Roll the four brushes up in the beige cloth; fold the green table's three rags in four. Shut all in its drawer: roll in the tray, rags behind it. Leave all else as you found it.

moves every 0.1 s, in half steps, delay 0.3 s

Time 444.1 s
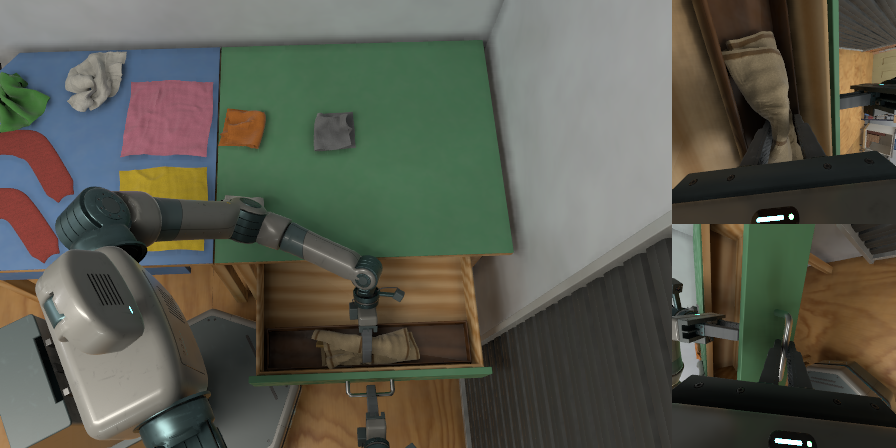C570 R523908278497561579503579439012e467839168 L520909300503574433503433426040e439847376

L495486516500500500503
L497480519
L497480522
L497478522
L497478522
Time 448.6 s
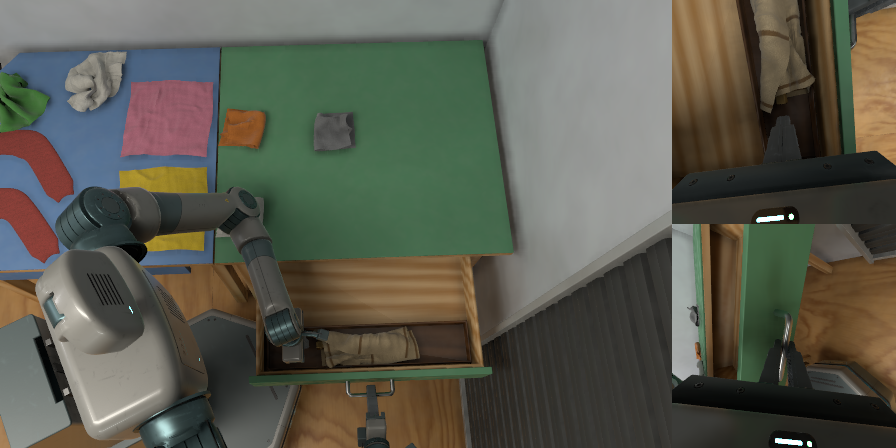C570 R523908278497561579503579439012e467839168 L477906306514599501504500400000e432849382

hold
hold
hold
hold
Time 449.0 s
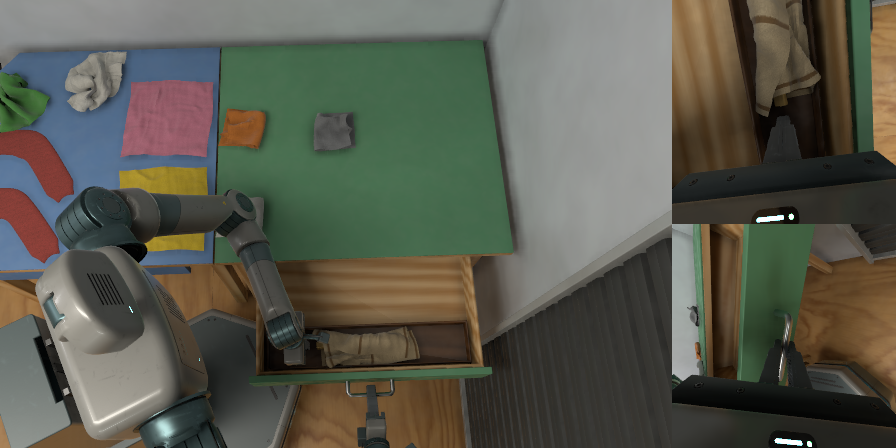C570 R523908278497561579503579439012e467839168 L478912306514599501504500400000e431850382

L506498499
L512498500
L519498500e518490498
L521500501
L521498501
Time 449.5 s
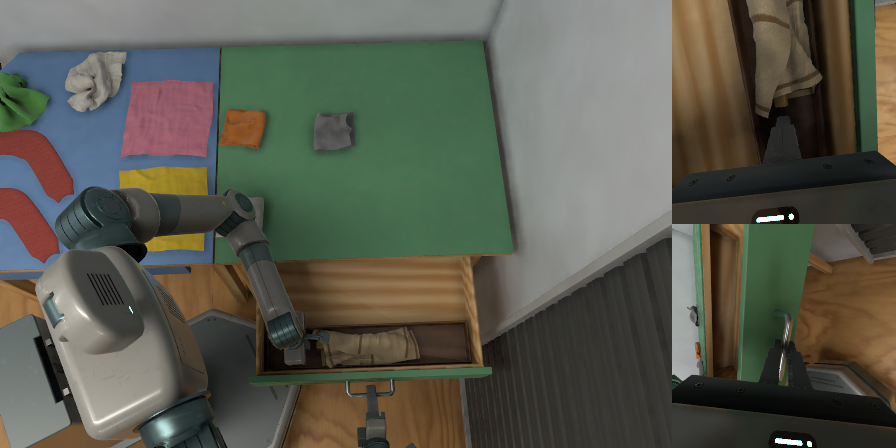C570 R523908278497561579503579439012e467839168 L479913306514599500504500400000e431850382

L521498501
L519498500
L519498500
L519500500
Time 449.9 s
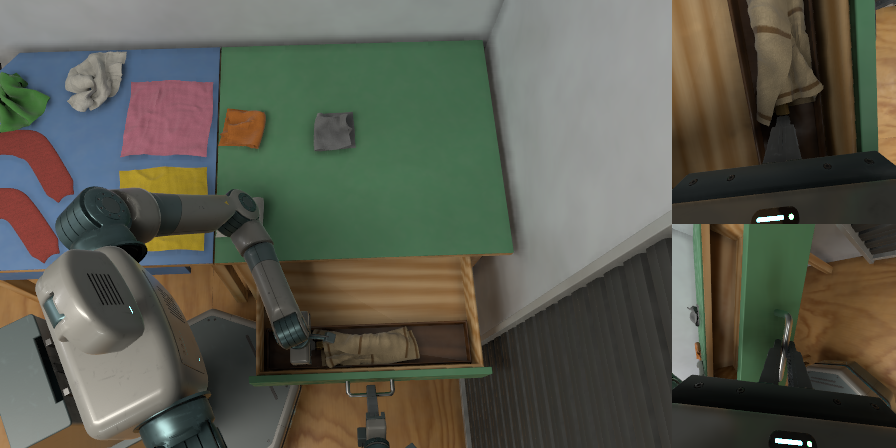C570 R523908278497561579503579439012e467839168 L483913307514599501504500400000e434849381

L521500501
L521500501
L518498502
L513498502
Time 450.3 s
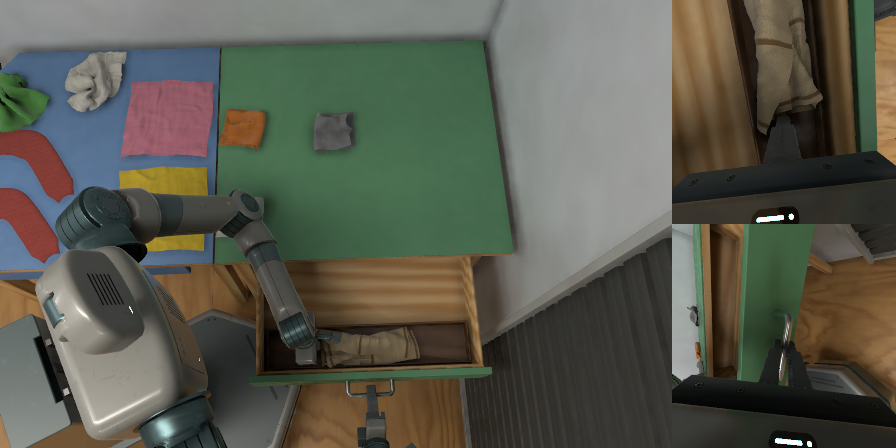C570 R523908278497561579503579439012e467839168 L486913307514599500504500400000e435848380

hold
hold
hold
hold
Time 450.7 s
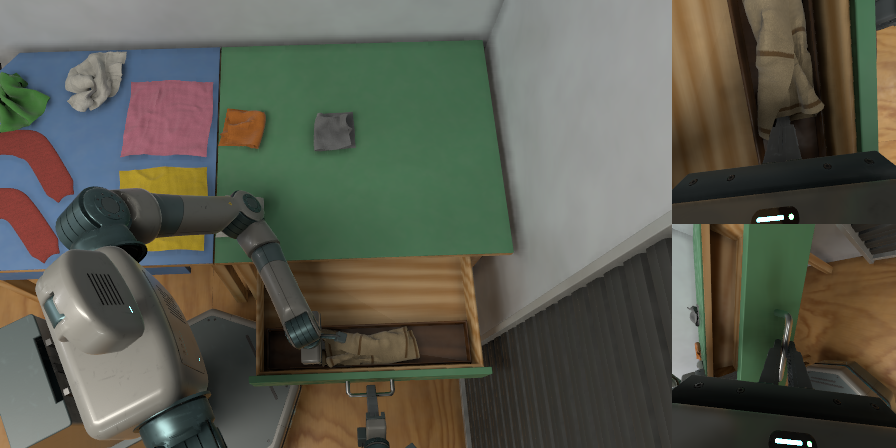C570 R523908278497561579503579439012e467839168 L489913307514599501504500400000e437847380

L477494499
L459490497
L451484499
L458480502500500500515
L473472504
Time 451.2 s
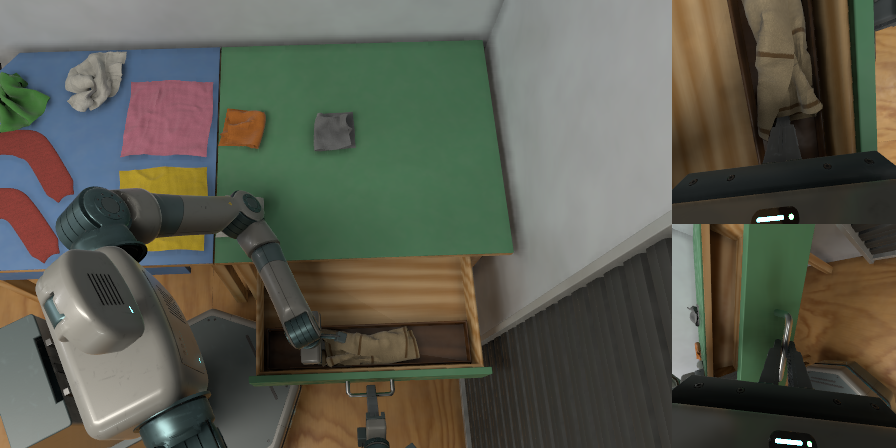C570 R523908278497561579503579439012e467839168 L485912306514599500504500400000e435848380

L487466506502500501526
L497456508e517486511
L503448514500500500515
L508436517
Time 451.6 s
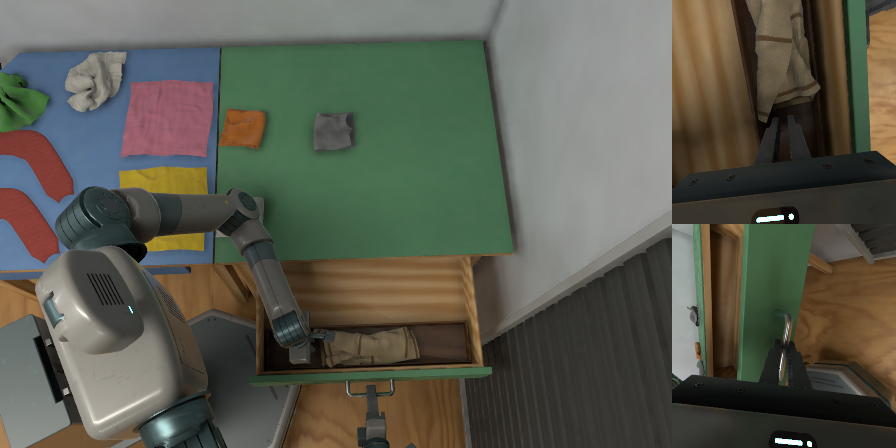C570 R523908278497561579503579439012e467839169 L481908307514599500504500400031e433848382

L514428523500500500515
L521420526
L526418529e545454527
L519440522e540458523
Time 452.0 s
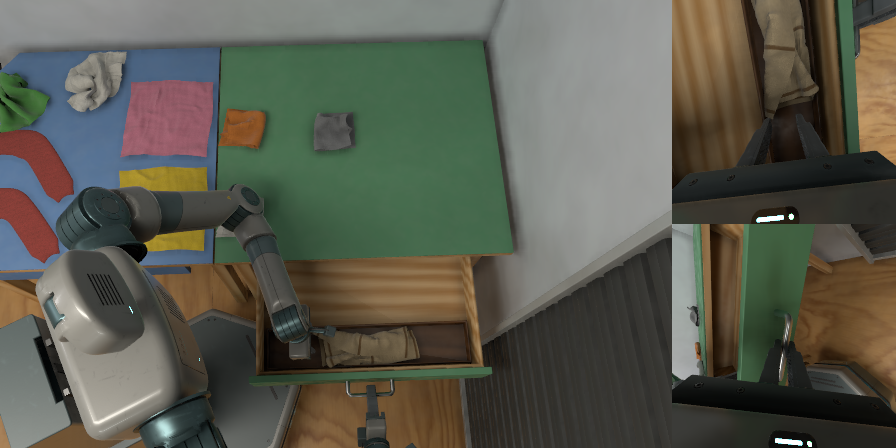C570 R523908278497561579503579439012e467839168 L482899309514599500504500400061e437845385

L511466512
hold
hold
hold
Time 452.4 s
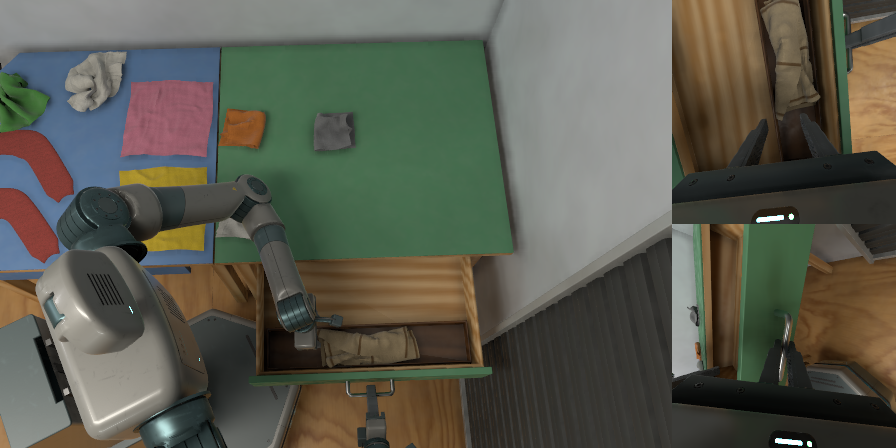C570 R523908278497561579503579439012e467839168 L486888313514599501504500400061e443839388

hold
L486476522499488504497e511476524
L476452541497476508496e519450548
L466432559497466512500e526428570
L462430561496462514500e526418574
